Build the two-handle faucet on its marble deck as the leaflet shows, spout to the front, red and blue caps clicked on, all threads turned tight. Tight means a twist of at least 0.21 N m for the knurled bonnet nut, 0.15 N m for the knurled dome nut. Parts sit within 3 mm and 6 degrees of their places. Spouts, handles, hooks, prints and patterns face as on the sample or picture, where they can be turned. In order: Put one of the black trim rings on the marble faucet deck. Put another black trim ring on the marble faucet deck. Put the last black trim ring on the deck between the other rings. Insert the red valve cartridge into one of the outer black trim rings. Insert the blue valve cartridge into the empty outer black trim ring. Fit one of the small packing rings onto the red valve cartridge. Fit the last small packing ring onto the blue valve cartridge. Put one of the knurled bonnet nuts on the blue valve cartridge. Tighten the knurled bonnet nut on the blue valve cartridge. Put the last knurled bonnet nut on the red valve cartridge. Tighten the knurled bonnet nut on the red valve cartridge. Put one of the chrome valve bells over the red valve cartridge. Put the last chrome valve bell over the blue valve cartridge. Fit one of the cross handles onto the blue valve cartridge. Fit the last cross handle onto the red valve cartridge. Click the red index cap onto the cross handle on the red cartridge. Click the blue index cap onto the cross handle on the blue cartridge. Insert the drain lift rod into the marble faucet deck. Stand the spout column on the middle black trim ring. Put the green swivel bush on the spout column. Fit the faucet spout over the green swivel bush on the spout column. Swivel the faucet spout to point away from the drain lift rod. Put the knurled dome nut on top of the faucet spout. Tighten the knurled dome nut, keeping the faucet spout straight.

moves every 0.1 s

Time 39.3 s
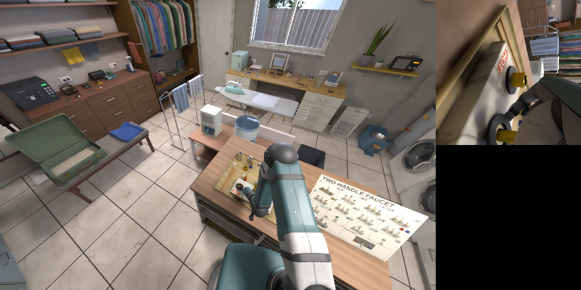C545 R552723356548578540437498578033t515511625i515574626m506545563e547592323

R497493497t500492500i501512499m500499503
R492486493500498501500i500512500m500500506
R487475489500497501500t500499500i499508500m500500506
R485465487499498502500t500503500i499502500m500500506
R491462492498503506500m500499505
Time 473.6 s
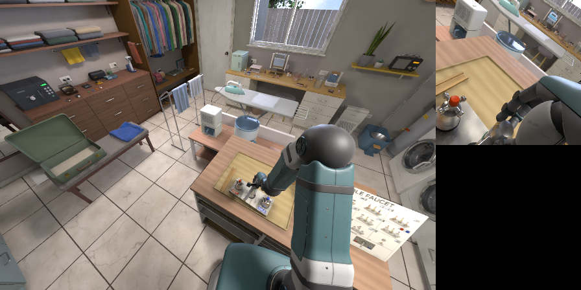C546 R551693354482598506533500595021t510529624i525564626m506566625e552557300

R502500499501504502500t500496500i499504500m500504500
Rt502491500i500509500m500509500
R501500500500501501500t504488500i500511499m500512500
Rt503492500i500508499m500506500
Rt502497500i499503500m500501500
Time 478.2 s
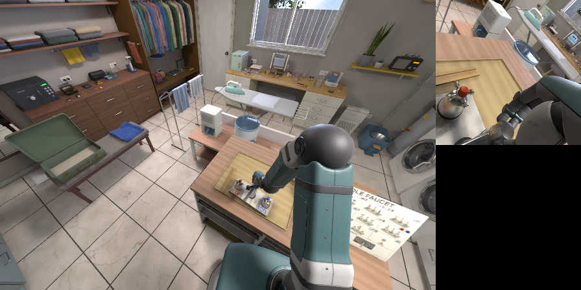C545 R551693354496600501513500599019t510529623i523562625m506564625e551556299

R503500499501513509500
R503500499502514509500
R503500498502513509500t512536484i497482493m499480490
R503500498501508506500
hold
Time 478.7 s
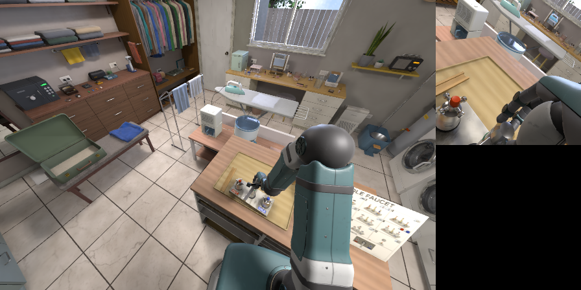C546 R551693354483598506531500595018t507530623i524562625m503564625e552557300

Rt515535484
hold
R501500500500500500500
hold
Rt515536484i497481492
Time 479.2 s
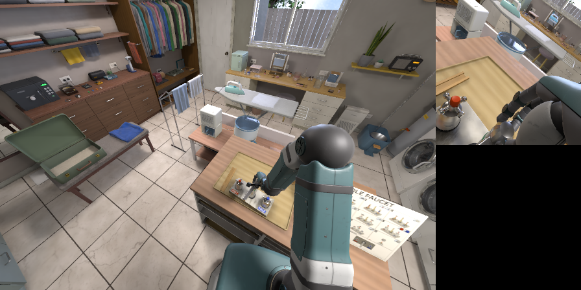C545 R550693354483598506531500595018t509530623i523562625m503563625e552557300

hold
Rt513531487i497484494m503483493
R502500499500501501500t506514497i499493498m501493498
R502500499500502501500t499499500i500501500m499500500
R502500499501503502500t499497500i500502500m497502500
R502500499501504503500t500496500i499505500m499504500
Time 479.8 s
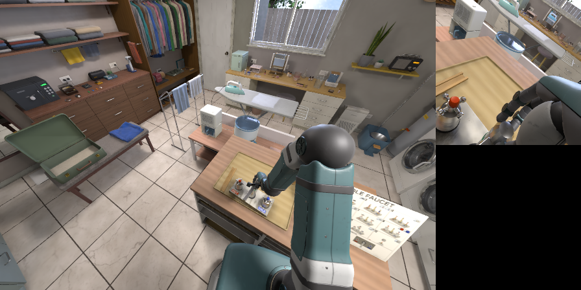C545 R551693354482598507533500594022t508528624i524564626m503565625e552557300

R502500499t503489500i500511500m500512500
Rt505491500i499512499m502511499
Rt505494501i500508500m503506500
Ri500502500
Rm502499500
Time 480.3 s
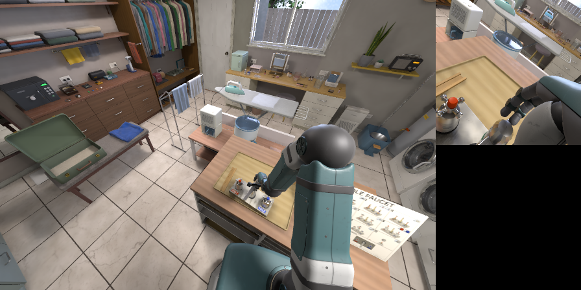C545 R551693354481598507535500594043t514518624i524576625m505575625e553557300

R500496500t501501500i500498500e500497500
R500490500t501501500i500499500e500490500
R500482500e500483500
R501476500e500477498
R501474500e500475496
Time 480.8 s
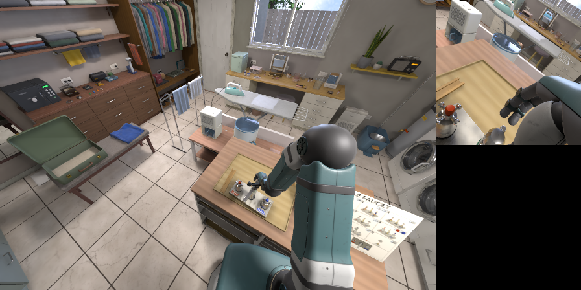C545 R551692354481598507535500594041t515519624i524575625m506575625e552556299

R500476500e500477497
R500479500e500479499
R500481500e500481501
R500481500e500481501
R500482500e500482502
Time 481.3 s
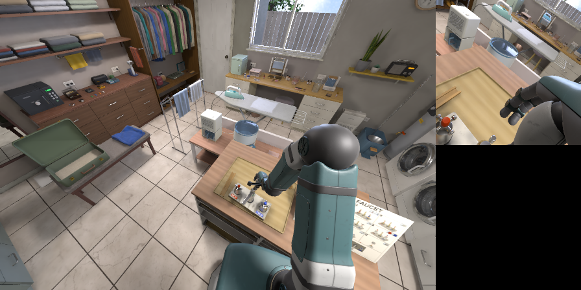C545 R551691354481598507535500594041t515519624i524575625m506575625e552556298

R500488500e501487506
hold
hold
hold
hold
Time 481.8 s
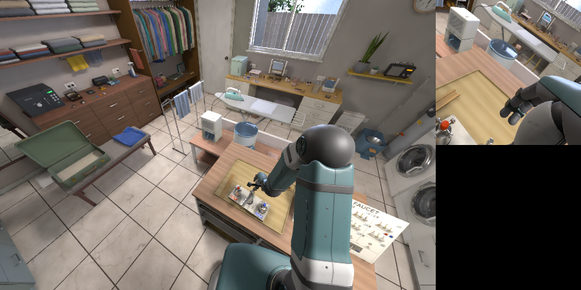C546 R551693354481598507535500594041t515519624i524575625m506575625e552557300

hold
R498500497500499500500t500498500i500502500m500502500
R495501494500497499500
R492504491500493496500
R491508490500489493500
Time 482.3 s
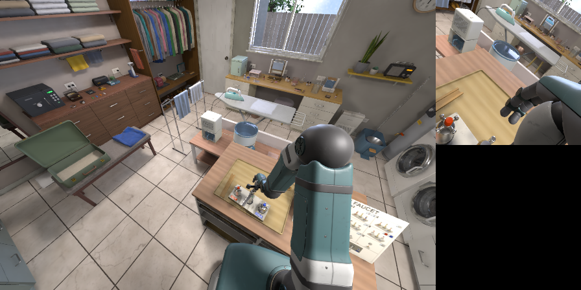C545 R549694352483598506530499595044t515518624i524576625m506576625e551557300

R489510489500487492500
R488511488500485491500
R488512488500485491500
R488512488500485491500
R488512488500485491500
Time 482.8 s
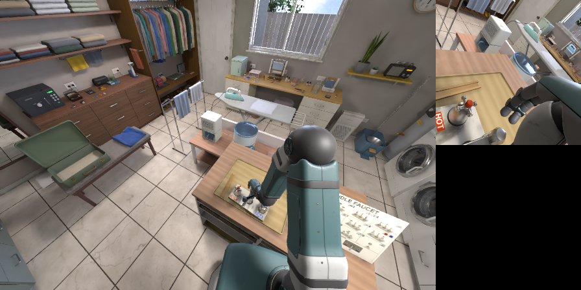C545 R544700345499600504503496600044t515517624i524577625m506577625e548561304

R488512488501484491500
R488513488501484491500
R488513487501484491500
R488513487501485491500
R488513488501485491500
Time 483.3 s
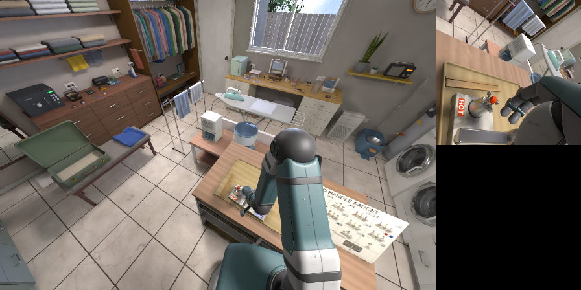C545 R538707339515599508472496596044t515517624i524577625m506577625e542568309

R489513488501484491500
R489514488501485491500
R489518488501487493500
R490520489501491496500
R494518493501495498500
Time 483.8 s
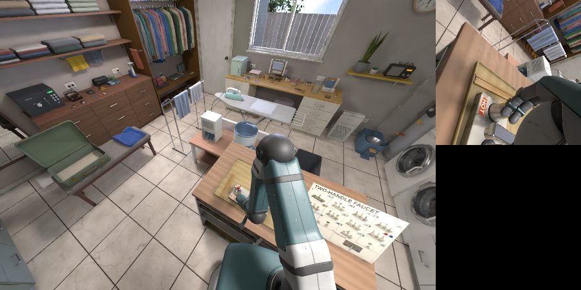C545 R533716333526595515449500586044t515517624i524577625m506577625e536578315

R498514497
R501509497
R504505496500501500500
R505502495500502500500
R505500495
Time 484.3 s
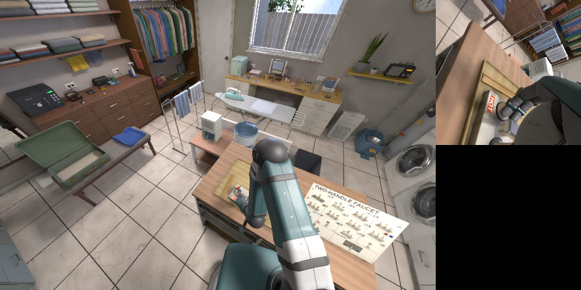C545 R534721331526595516449500586045t515517624i524577625m506578625e535583318

R504500496
R504500496500501500500m500497500
Rm500495500
R503500499499501500500m500493500
Rm500492499
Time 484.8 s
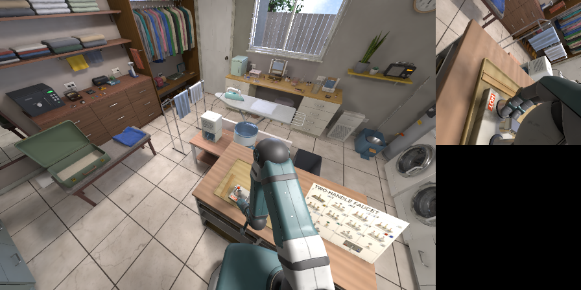C545 R535720330527595516449500586047t515517624i524577626m507582626e536583318

R502501499m500491499
Rm499491499
R503501498m499491499
R503500497500501500500m499491499
R503500497
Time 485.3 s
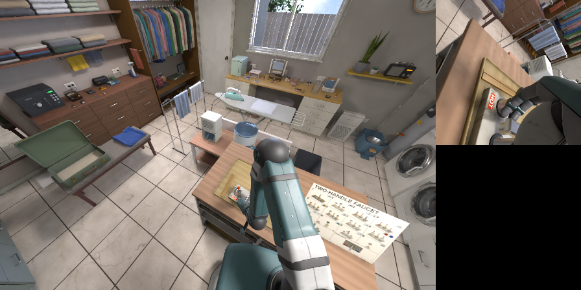C546 R535720329526595516450500586046t515517624i524577626m507579626e537583318

Rm499490498
R503501498
Rm499490498
Rm499490498
Rm499490498
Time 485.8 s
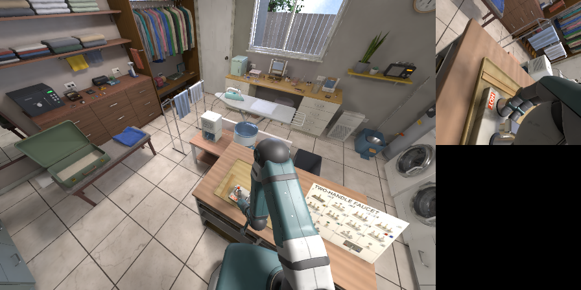C546 R536721329527595516450500587045t515517624i524577626m507578626e537584318

R502500499t501494500i500506500m499496498
R500498501t501482500i500518500m499510500
R498496504499500501500t500481500i500519500m499516500
R501490508499504503500m499519500
R505484511499509505500m500512500
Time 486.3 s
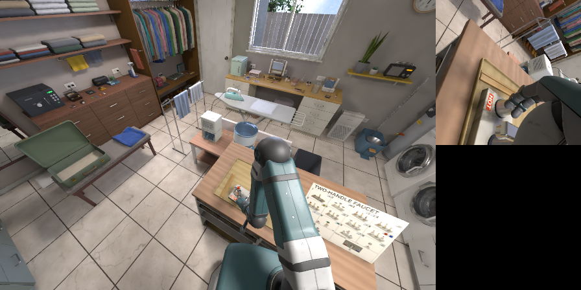C545 R535719331525596514452500588079t515499625i524595626m506592626e537581317

R509481513499512507500m501505500
R511480514498514508500
R511480515498515509500
R511481515498515509500
R512481515498515508500
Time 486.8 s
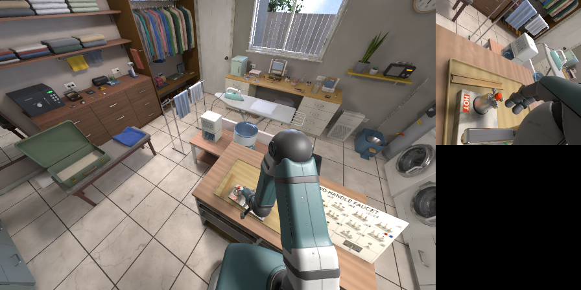C545 R540708338513599506477497597085t515497624i524597626m506597625e543568310

R513481516499515508500
R512481515499515508500
R512482515499515509500
R512482515499515508500
R513482516499514508500
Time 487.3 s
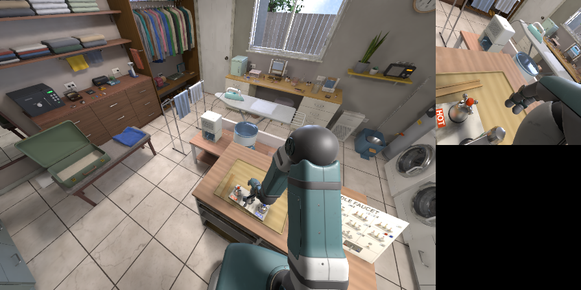C545 R545698347497600502506498600085t515497624i524597626m506597625e549559302

R512483515500512507500
R511485514500510505500
R509490512500506503500
R507495508500503501500
R504499504
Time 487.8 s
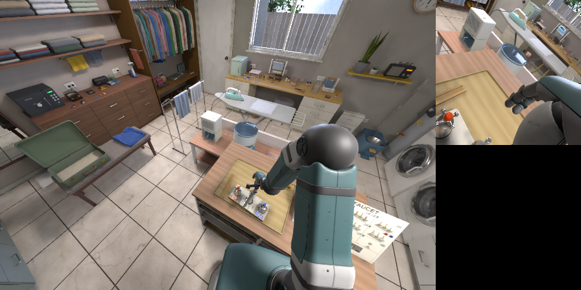C545 R550691353489599502521500598085t515497624i524597626m506597625e551555298

hold
hold
hold
hold
hold
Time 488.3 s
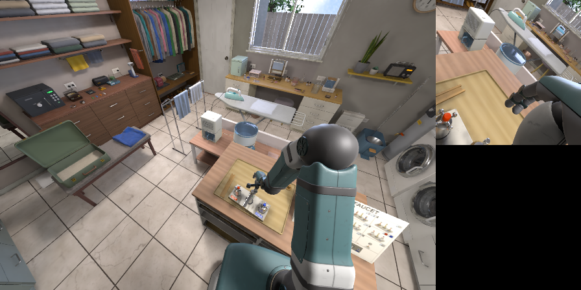C545 R550691354490599502521500598085t515497624i524597626m506597625e551555298

hold
hold
hold
hold
hold
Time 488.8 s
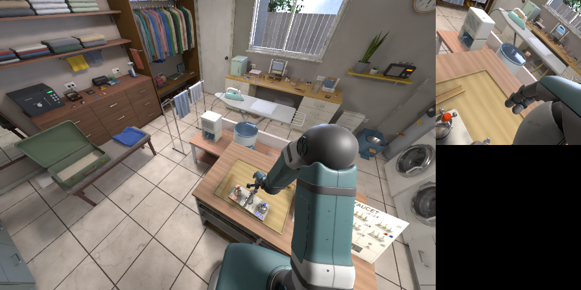C545 R550692354490599502521500598085t515497624i524597626m506597625e551555298

done
